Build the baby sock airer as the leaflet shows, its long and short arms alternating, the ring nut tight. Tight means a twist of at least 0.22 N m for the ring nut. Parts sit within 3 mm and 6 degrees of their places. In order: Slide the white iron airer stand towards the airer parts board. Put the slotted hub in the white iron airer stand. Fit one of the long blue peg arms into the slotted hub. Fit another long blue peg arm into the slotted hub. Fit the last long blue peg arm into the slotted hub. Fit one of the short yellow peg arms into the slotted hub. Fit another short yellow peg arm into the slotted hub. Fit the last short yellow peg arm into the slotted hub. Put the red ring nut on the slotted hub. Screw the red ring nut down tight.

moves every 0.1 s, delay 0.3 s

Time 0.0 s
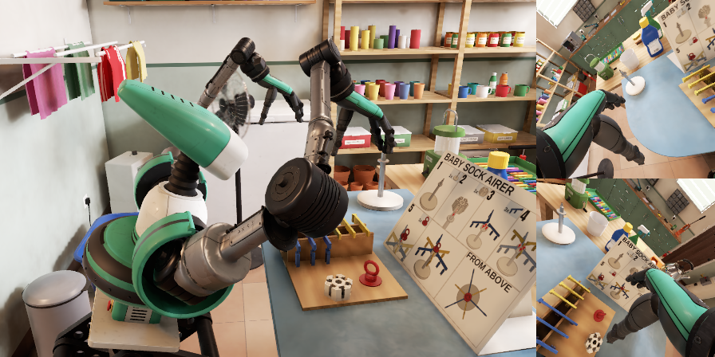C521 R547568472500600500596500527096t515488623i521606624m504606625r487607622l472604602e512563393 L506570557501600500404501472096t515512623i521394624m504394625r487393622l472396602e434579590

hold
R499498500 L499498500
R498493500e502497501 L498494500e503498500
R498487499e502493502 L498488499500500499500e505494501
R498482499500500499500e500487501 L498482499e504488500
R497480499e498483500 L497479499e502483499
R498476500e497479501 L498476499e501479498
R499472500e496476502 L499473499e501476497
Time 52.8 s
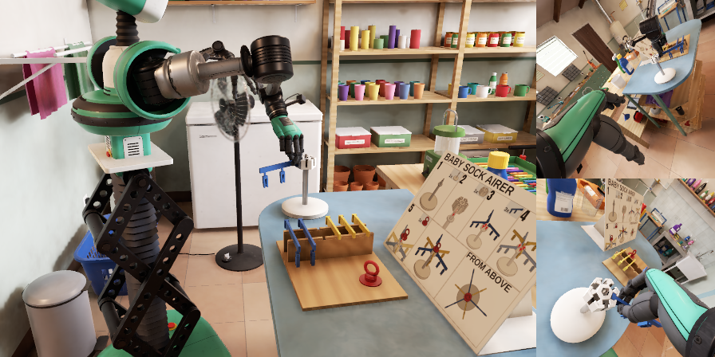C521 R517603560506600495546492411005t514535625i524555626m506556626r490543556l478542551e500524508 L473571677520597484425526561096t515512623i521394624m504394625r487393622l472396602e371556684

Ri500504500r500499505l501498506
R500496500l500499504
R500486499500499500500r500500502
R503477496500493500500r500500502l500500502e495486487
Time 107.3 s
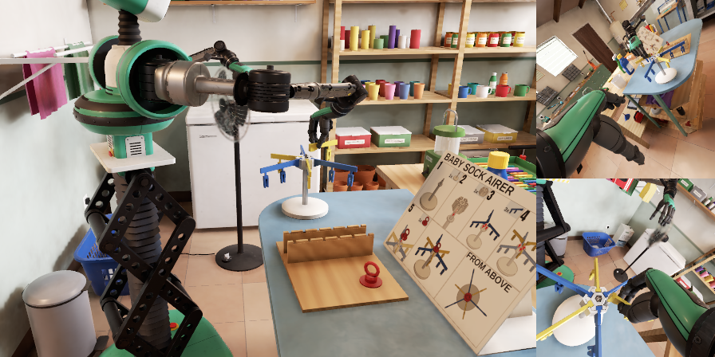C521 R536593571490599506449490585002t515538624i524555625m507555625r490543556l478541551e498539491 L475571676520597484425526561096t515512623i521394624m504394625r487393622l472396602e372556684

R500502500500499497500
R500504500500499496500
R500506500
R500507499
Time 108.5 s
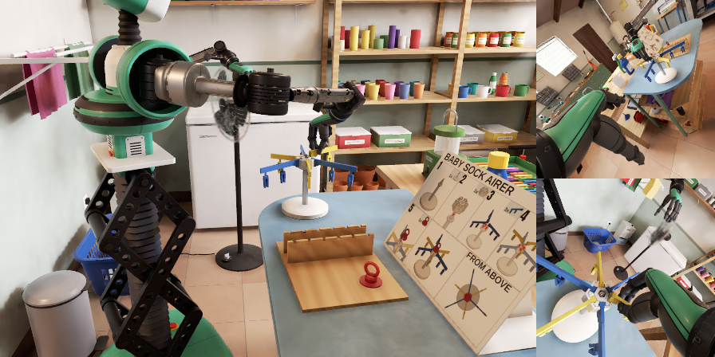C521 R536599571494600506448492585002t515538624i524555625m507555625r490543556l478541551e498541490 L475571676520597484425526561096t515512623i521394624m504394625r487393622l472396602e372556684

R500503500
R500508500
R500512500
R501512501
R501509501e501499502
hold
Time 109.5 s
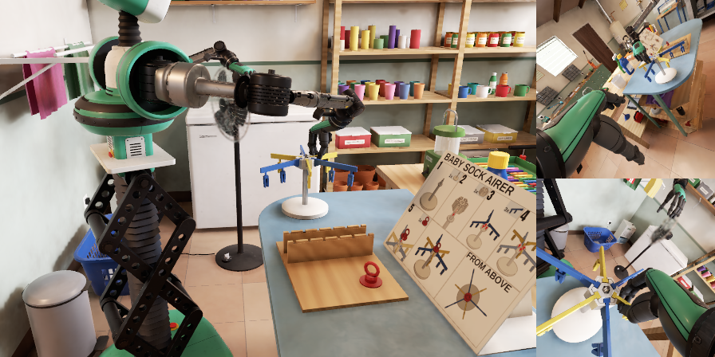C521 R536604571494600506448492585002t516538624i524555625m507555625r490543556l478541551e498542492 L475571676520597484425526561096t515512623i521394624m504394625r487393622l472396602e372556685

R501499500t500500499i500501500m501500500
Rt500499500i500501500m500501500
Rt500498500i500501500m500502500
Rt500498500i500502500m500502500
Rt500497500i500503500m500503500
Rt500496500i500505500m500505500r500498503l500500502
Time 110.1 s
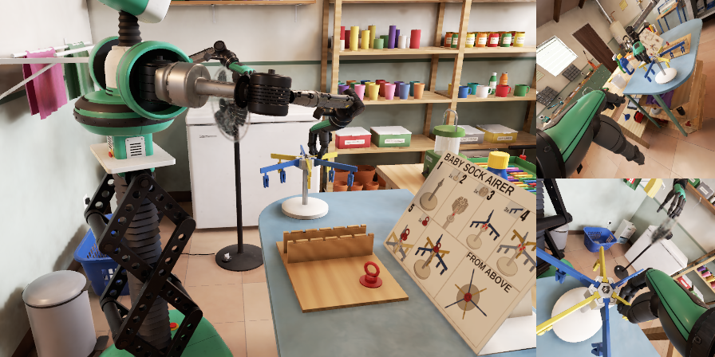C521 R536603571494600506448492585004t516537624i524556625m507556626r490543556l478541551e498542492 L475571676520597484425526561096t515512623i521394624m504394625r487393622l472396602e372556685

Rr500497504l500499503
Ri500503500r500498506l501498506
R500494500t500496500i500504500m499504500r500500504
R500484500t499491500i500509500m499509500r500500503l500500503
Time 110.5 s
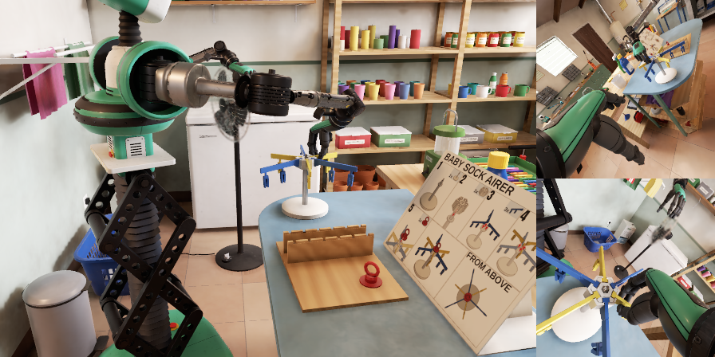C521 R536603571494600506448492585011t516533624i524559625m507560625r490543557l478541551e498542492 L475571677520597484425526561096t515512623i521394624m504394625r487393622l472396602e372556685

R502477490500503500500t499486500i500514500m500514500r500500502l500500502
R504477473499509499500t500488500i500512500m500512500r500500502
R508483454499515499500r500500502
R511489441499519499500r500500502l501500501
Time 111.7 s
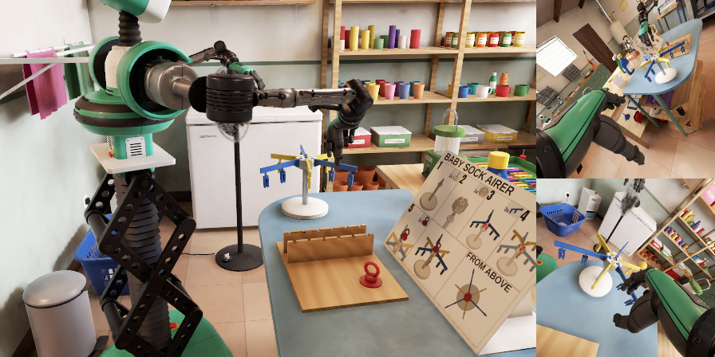C521 R545592528499600505495495600046t515516624i524577625m506578626r490541566l479539559e477538462 L475571676520597484425526561096t515512623i521394624m504394625r487393622l472396602e372556685

R512521441498519500500e484503491 Le500499500
R511524443498519500500
R511525444499519500500
R511527444498519500500
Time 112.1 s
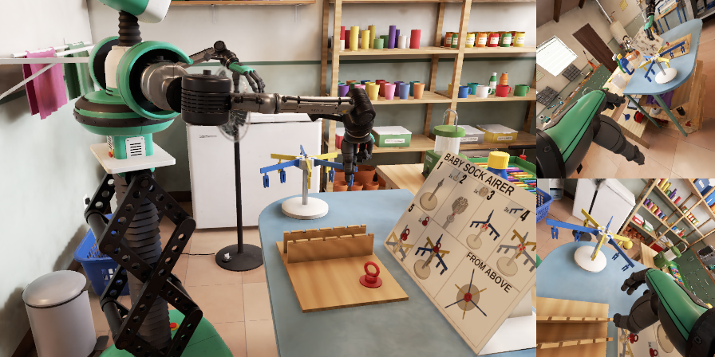C521 R549595502500600503525497597046t515516624i524577625m506578626r490541566l479539559e467538455 L475571676520597484425526561096t515512623i521394624m504394625r487393622l472396602e372556685

R511527445498518500500
R510529449498517500500
R508533460499514500500
R505536476499508500500
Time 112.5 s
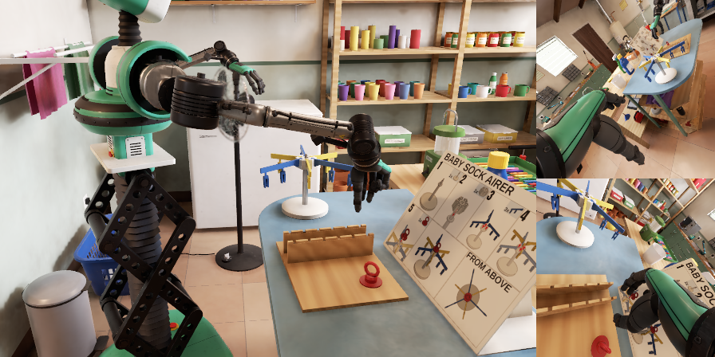C521 R554605478500600502550498587046t515516624i524577625m506578626r490541566l479539559e464539453 L475571676520597484425526561096t515512623i521394624m504394625r487393622l472396602e372556685

R503534490499504499500
R501527498
R500517500
hold
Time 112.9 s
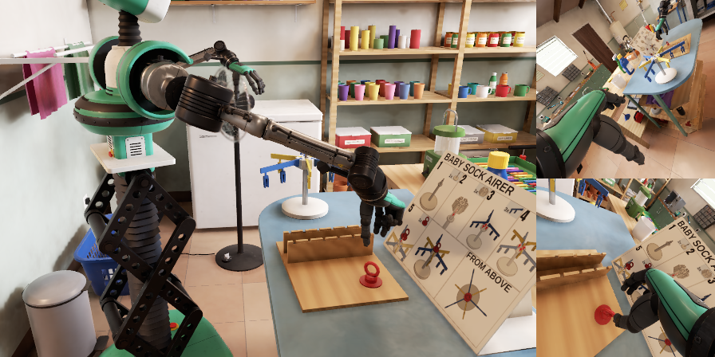C521 R557618462499600501566500576046t515516624i524577625m506578626r490541566l479539559e468540456 L475571676520597484425526561096t515512623i521394624m504394625r487393622l472396602e372556685

R499502500
hold
R500500500
R500505499500499500500
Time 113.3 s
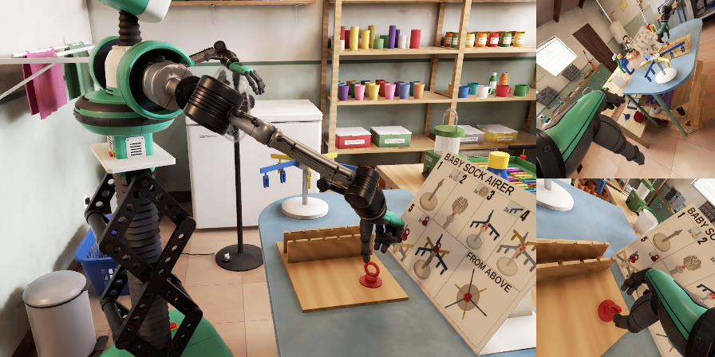C521 R557626461500600500566500575046t515516624i524577625m506578626r490541566l479539559e471541458 L475571677520597484425526561096t515512623i521394624m504394625r487393622l472396602e372556685

R500514498500498500500
R501517498500498500500
R501514499499498500500
R500511499
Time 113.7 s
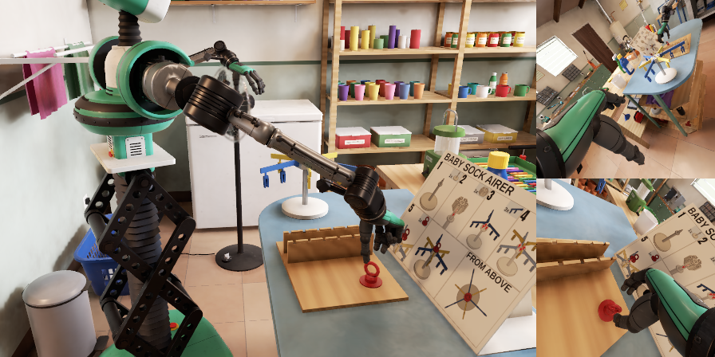C521 R557627461500600500566500575046t515516624i524577625m506578626r490541566l479539559e471541458 L475571676520597484425526561096t515512623i521394624m504394625r487393622l472396602e372556685

R499511499500499500500
R499510499
R498512499
R499514499
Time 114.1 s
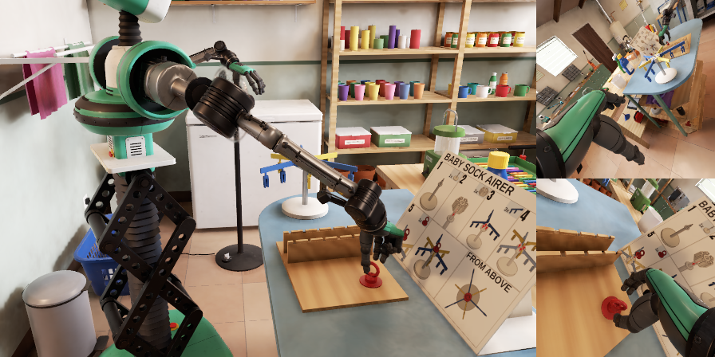C521 R557633460500600499564500577046t515516624i524577625m506578626r490541566l479539559e475543461 L475571676520597484425526561096t515512623i521394624m504394625r487393622l472396602e372556685

R500515499
R500511501
R500504500
hold
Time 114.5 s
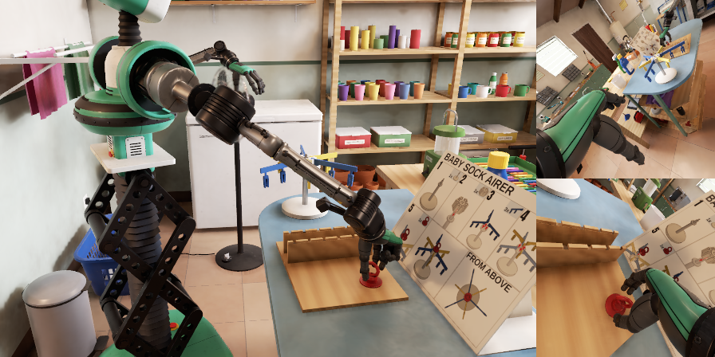C521 R557638460500600500564500577046t515516624i524577625m506578626r490541566l479539559e476548463 L475571676520597484425526561096t515512623i521394624m504394625r487393622l472396602e372556685

hold
R500500500t500503500i500498500m500497500
R500501500t500506500i500495500m500495500
Ri500495500m500495500
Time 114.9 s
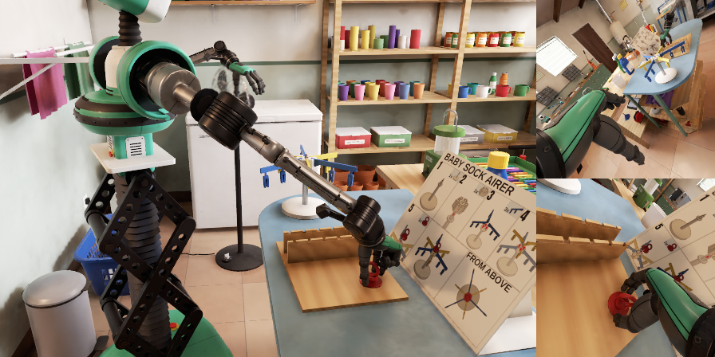C521 R557641460500600500564500577046t515516624i524577625m506578626r490541566l479539559e477550464 L475571676520597484425526561096t515512623i521394624m504394625r487393622l472396602e372556685

Rt500504500i500495500m500495500
R500500500t500504500i500495500m500495500
Ri500495500m500498500
Rt500499500i500495500m500500499
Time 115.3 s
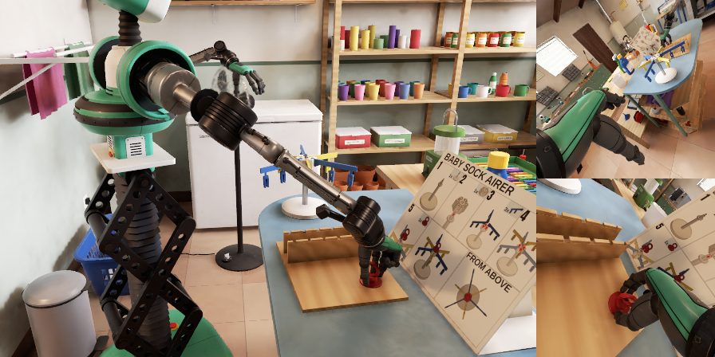C521 R557641460500600500564500577036t515522624i524573625m506573626r490541566l479539559e477551464 L475571676520597484425526561096t515512623i521394624m504394625r487393622l472396602e372556685

Ri500495500
Ri500495500
Ri500494500
R500498500i500494500
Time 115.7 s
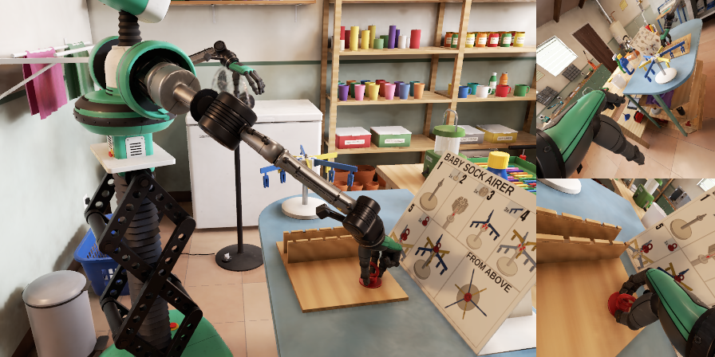C521 R557641460500600500564500577031t515523624i524566626m506571625r490541566l479539559e477551464 L475571677520597484425526561096t515512623i521394624m504394625r487393622l472396602e372556685

R500489500i500494500
R500476500t500506499i499498499m500498500
R500460500t501515497i499496498m500495499r500500498l500500498
R498448502500499500500t501517496i499495497m500494498r500500497
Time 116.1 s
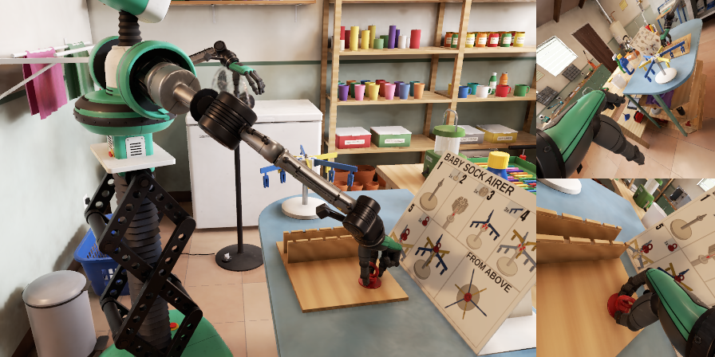C521 R557640460500600500564500577030t515521624i524560626m506571625r490541566l479539559e477550464 L475571676520597484425526561096t515512623i521394624m504394625r487393622l472396602e372556685

R495443513501496500500i498492497m500495498r500500497l501500497
R492444527501492501500t503513497i498488496m500496499r500500497
R488451543500488501500t504515496i497486495m500496499r500500497l501501498
R484459554500485501500t504518495i497485494r500500497l500500498
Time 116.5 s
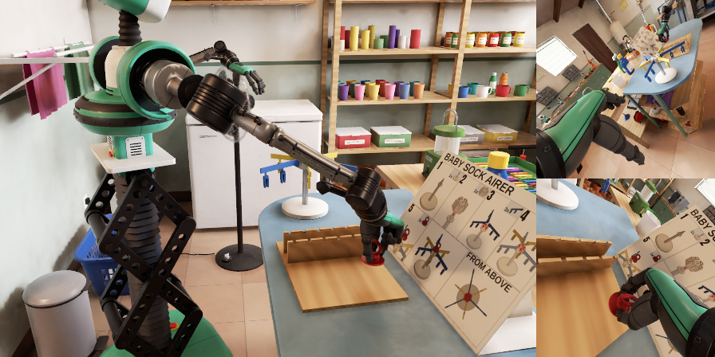C521 R557623461501600499563500578022t514527623i524562626m506566623r490541563l479539557e472541459 L475571676520597484425526561096t515512623i521394624m504394625r487393622l472396602e372556685

R482463560501484500500t504521494i497484494m500496498r500500497l500500498
R482464560501483500500l500500498e494485499
R482466561501483501500t504523493i497482494m500494498r500501497l500501498
R482469561501483501500t504522493l500501498
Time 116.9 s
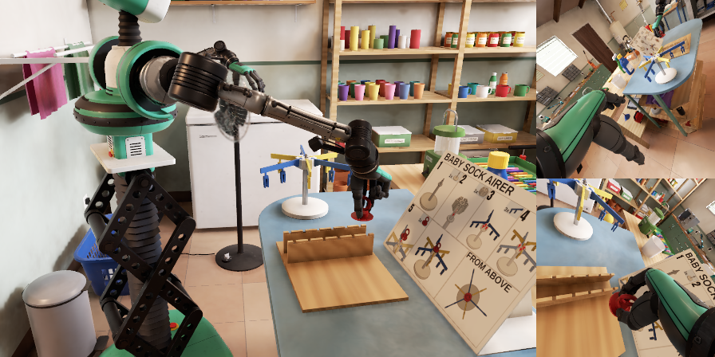C521 R551605479500600499549501587020t514527623i523561625m506564623r490540560l479540555e465530454 L475571676520597484425526561096t515512623i521394624m504394625r487393622l472396602e372556685

R483475562501483501500
R482483562501483501500
R482492562500483501500r500501499l500501499
R482498561500483500500
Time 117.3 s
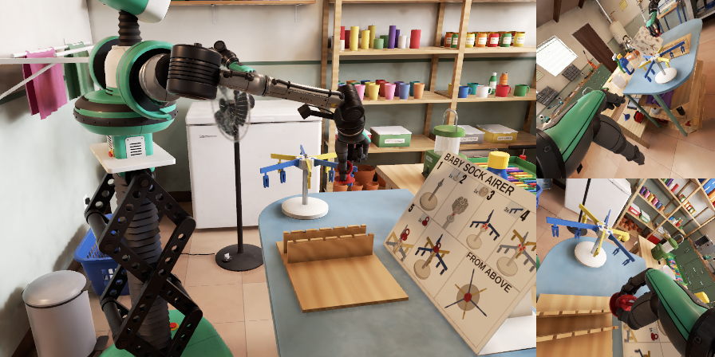C521 R544591503501600499527500596019t514527624i523560626m506563623r490541557l478541552e463525454 L475571676520597484425526561096t515512623i521394624m504394625r487393622l472396602e372556685

R483501560501483500500
R482502559501483500500t506523492r499501499
R482502559501483500500
R482503559501484500500
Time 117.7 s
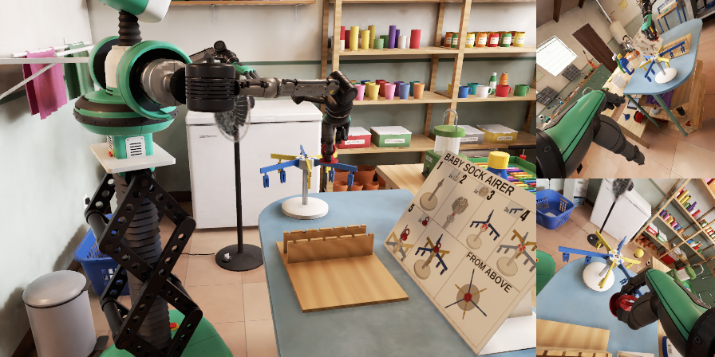C521 R537588529500600499503501600019t514527624i523560626m506563623r490542556l478542551e470532457 L475571676520597484425526561096t515512623i521394624m504394625r487393622l472396602e372556685

R484502557501485500500
R485503550500486500500
R490507535500490500500
R494510519500495500500
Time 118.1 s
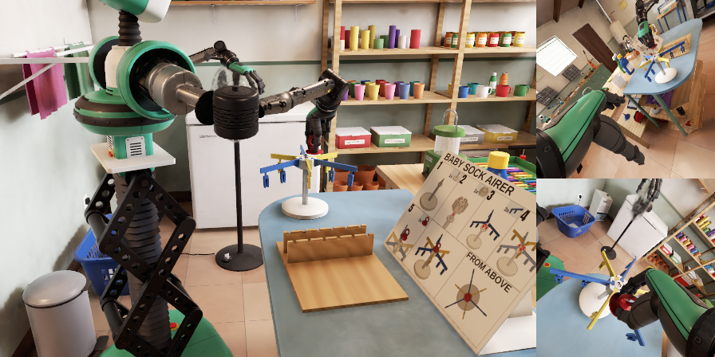C521 R530589553500600500480500598019t515528624i523560626m506563623r489543556l478542551e481547467 L475571676520597484425526561096t515512623i521394624m504394625r487393622l472396602e372556685

R497508507
Rt503522493
hold
hold
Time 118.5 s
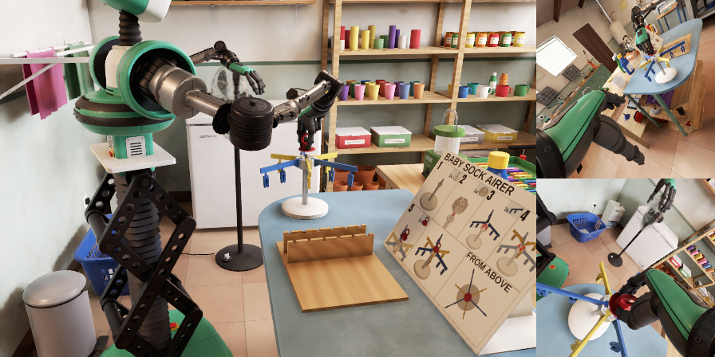C521 R527592566500600500468500595019t515528624i523561626m506563623r489543556l478542551e488555478 L475571677520597484425526561096t515512623i521394624m504394625r487393622l472396602e372556685

R501502500501499501500
R501505499502499502500
R500506498502500502500
R500505498
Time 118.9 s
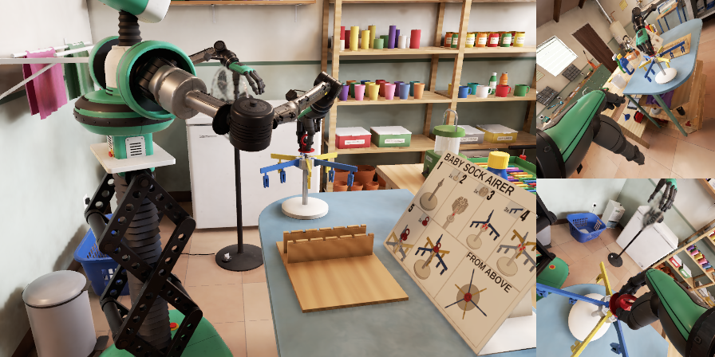C521 R526593566500600500468500595019t515528624i523560626m506563623r489543556l478542551e488556478 L475571676520597484425526561096t515512623i521394624m504394625r487393622l472396602e372556685

R500505499
R500505500
R499505501t505522493i498484494
R499507501499502500500
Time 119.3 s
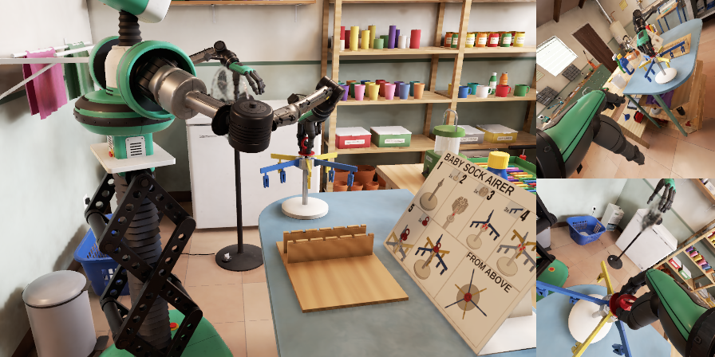C521 R527595565498600502468497595019t515528624i523560626m506563623r489543556l478542551e488556477 L475571676520597484425526561096t515512623i521394624m504394625r487393622l472396602e372556685

R500507500499513501500i497482493e494493489
R501502500500527500500
R501502500500540500500
R501502500499547500500i496484494
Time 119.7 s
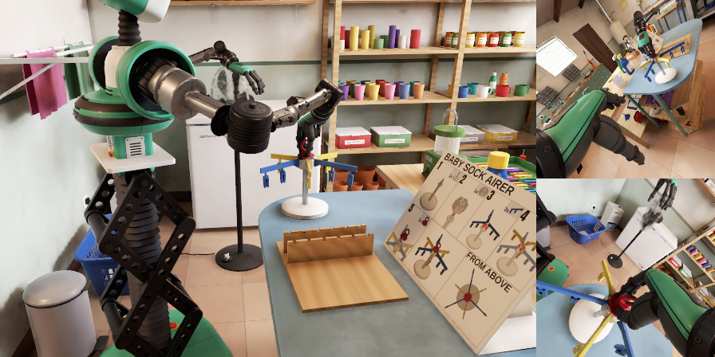C521 R526597565498600501470498596019t515527624i525560626m506563623r489543556l478542551e488557477 L475571676520597484425526561096t515512623i521394624m504394625r487393622l472396602e372556685

R501503500499549500500
R501503500499548500500
R501504499499549500500
R502504499499551500500
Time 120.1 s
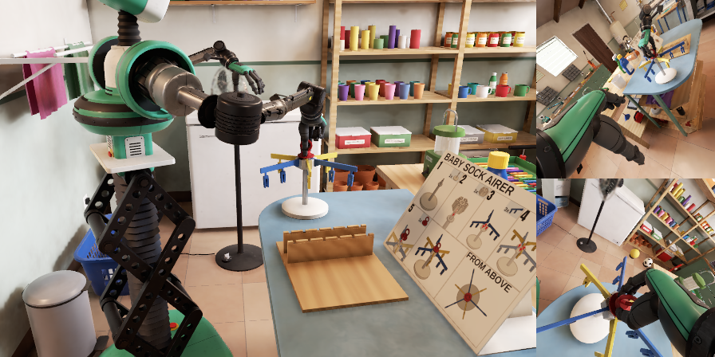C521 R526597566499600502526498597019t515527624i525560626m506563623r489543556l478542551e482550469 L475571676520597484425526561096t515512623i521394624m504394625r487393622l472396602e372556685

R502503499499550500500
R502503499500534499500
R502503499499515499500
R502503499499504500500t504523493i497483493
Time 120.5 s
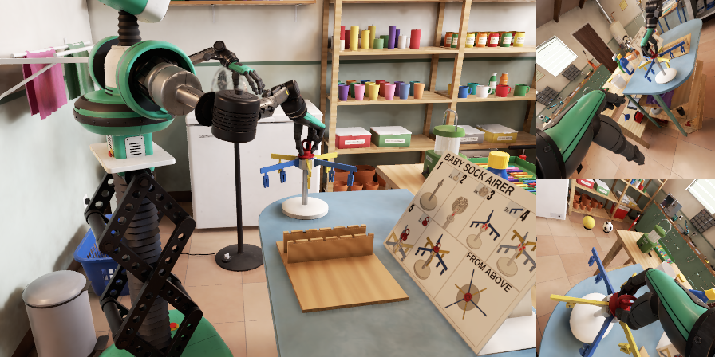C521 R527597566501600503581498559019t515527624i524559626m506563623r489543556l478542551e481549467 L475571676520597484425526561096t515512623i521394624m504394625r487393622l472396602e372556685

hold
hold
R501502500t502518495i496488495m499497499
R501501500t500506499i498496499m500499500
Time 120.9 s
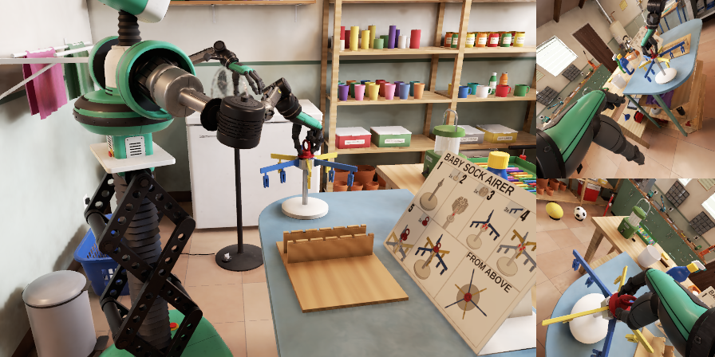C521 R527597566502600503592497540019t516527624i525559626m506563623r489543556l478542551e483553471 L475571676520597484425526561096t515512623i521394624m504394625r487393622l472396602e372556685

Rt500499500i500501500m500501500
Ri501501500m501501500
Rt501499500i500502500m500502500
Rt500498500i500503500m500503500
Rt500495500i500507500m500506501r500499501l500499501
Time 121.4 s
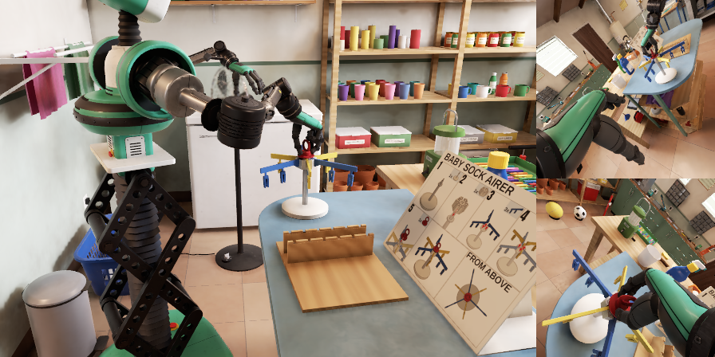C521 R527597566502600503592497540022t516525624i525560626m506563623r489543556l478542551e483553471 L475571677520597484425526561096t515512623i521394624m504394625r487393622l472396602e372556685

Rt500489500i501518499m500513502r500499502
Rt499487500i498520499r500498506l501498505
Rt499489500i498511499r500499504l501499503
Rt500499500i498501500m500501500l501499506
R503496502496500506500t500504500i500497500r500501504
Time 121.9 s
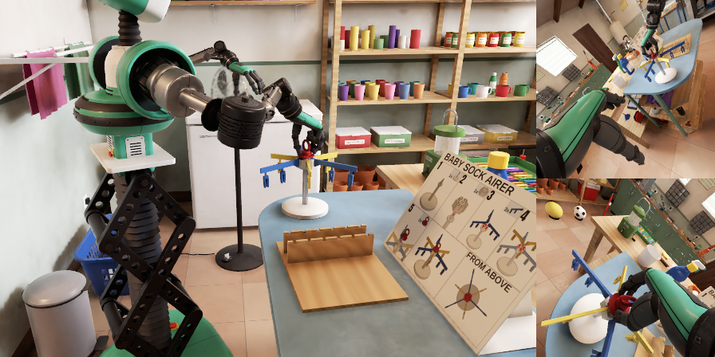C521 R527597566502600503592497540034t516521624i526569626m506571624r490542557l478541552e484553471 L475571677520597484425526561096t515512623i521394624m504394625r487393622l472396602e372556685

R506491506491500515500
R508490512491499518500i500498500l500500502
R508494516493499515500r500500502
R509498516495499509500
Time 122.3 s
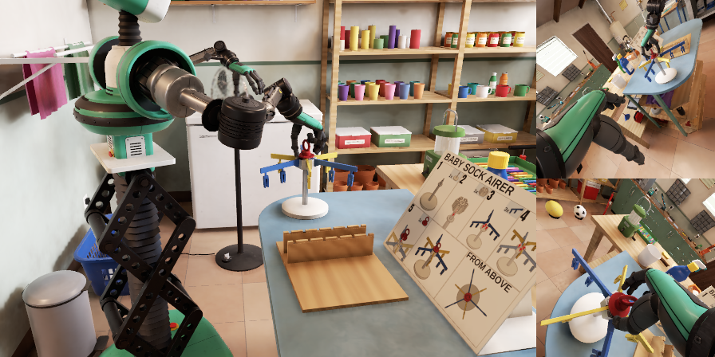C521 R528597565499600501592500540050t515514624i524579625m506577625r490541562l479539558e484554472 L475571676520597484425526561096t515512623i521394624m504394625r487393622l472396602e372556685

R511499513498500504500r500499501
R514499506
R516499501t501504500
R515500496t501505500
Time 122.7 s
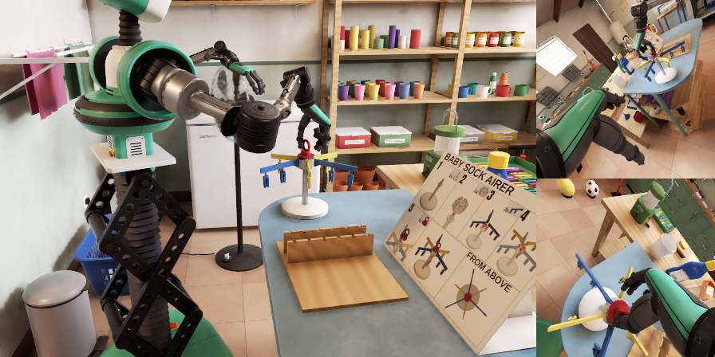C521 R530594571478597490589524539048t514514624i524577625m506577625r490541565l478539560e492559486 L475571677520597484425526561096t515512623i521394624m504394625r487393622l472396602e372556685

R514500491t500507500e499494494
R510500486t498507500
R504500482t496506500
R496501482t494502500
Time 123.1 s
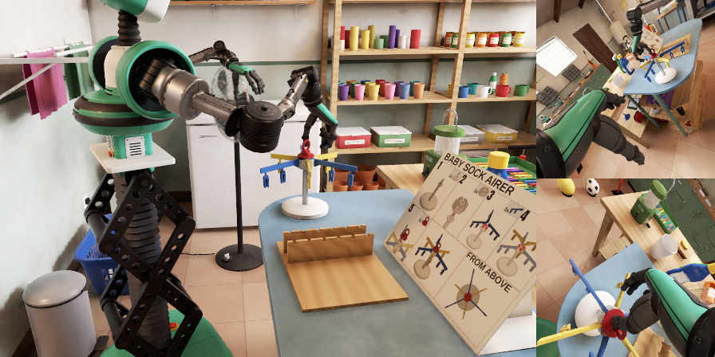C521 R535594572477597490589525539050t517512624i524577625m506577625r490540566l478539560e494560489 L475571676520597484425526561096t515512623i521394624m504394625r487393622l472396602e372556685

R490502484t494499500
R485501490t496495500
R483501496t498494500
R483500503t499492500
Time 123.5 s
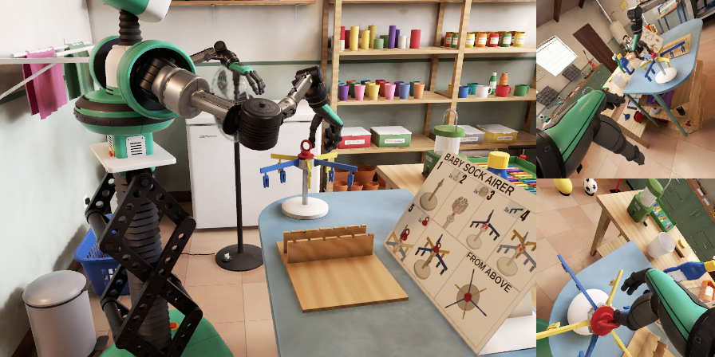C521 R538594567478597490589524539039t517523624i524577625m506577625r490540566l478539560e492557485 L475571677520597484425526561096t515512623i521394624m504394625r487393622l472396602e372556685

R486500509t501493500
R491500513t503494500
R496500516t504495500
R502500516t505497501
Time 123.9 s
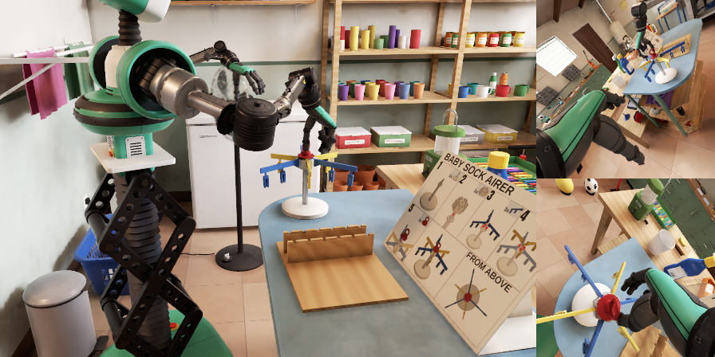C521 R532594564478597490589524539042t511520624i524577625m506577625r490540566l478539560e490556481 L475571676520597484425526561096t515512623i521394624m504394625r487393622l472396602e372556684

R507499515t506500501
R512499510t506502501
R515500505t505505500
R516500498t503507500
